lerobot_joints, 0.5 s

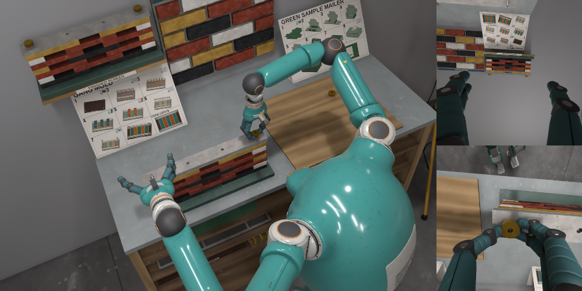R joints 114 59 -83 107 112 -87 0, 415 -111 217, 0 0 -100, 31 95 0, 20, tips 0 -18 145, 12 20 146, -12 17 146. L joints 93 130 -61 125 -51 25 83, 434 347 460, 88 -41 -24, 42 91 0, 126, tips 0 75 145, 12 -74 147, -12 -74 147. Torso joints 477. Base. Camera -281 718 1421, 48 -44 -76, -75 -65 -10
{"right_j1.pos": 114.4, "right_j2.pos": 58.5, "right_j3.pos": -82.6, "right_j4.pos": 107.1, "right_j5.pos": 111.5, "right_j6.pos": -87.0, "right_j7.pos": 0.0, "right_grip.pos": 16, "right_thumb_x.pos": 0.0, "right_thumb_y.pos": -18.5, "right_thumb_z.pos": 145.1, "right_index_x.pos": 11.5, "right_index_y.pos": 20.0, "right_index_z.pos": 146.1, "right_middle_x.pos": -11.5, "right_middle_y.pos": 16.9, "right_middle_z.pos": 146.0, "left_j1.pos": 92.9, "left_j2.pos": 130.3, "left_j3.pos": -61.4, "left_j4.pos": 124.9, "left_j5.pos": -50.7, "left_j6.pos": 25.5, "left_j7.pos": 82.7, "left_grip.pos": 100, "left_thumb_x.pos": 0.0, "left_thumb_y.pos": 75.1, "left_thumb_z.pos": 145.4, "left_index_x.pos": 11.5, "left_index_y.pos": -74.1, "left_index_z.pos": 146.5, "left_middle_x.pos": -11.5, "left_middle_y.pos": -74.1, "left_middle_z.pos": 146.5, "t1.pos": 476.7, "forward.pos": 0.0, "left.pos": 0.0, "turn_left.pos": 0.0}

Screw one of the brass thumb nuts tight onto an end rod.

{"right_j1.pos": 120.7, "right_j2.pos": 58.8, "right_j3.pos": -90.4, "right_j4.pos": 107.0, "right_j5.pos": 115.1, "right_j6.pos": -82.4, "right_j7.pos": 65.2, "right_grip.pos": 4, "right_thumb_x.pos": 0.0, "right_thumb_y.pos": 14.1, "right_thumb_z.pos": 126.4, "right_index_x.pos": 11.5, "right_index_y.pos": -7.0, "right_index_z.pos": 134.2, "right_middle_x.pos": -11.5, "right_middle_y.pos": -6.9, "right_middle_z.pos": 135.1, "left_j1.pos": 93.1, "left_j2.pos": 130.4, "left_j3.pos": -61.3, "left_j4.pos": 124.9, "left_j5.pos": -50.6, "left_j6.pos": 25.6, "left_j7.pos": 82.7, "left_grip.pos": 100, "left_thumb_x.pos": 0.0, "left_thumb_y.pos": 75.1, "left_thumb_z.pos": 145.4, "left_index_x.pos": 11.5, "left_index_y.pos": -74.1, "left_index_z.pos": 146.5, "left_middle_x.pos": -11.5, "left_middle_y.pos": -74.1, "left_middle_z.pos": 146.5, "t1.pos": 476.0, "forward.pos": 0.2, "left.pos": 0.2, "turn_left.pos": 0.0}
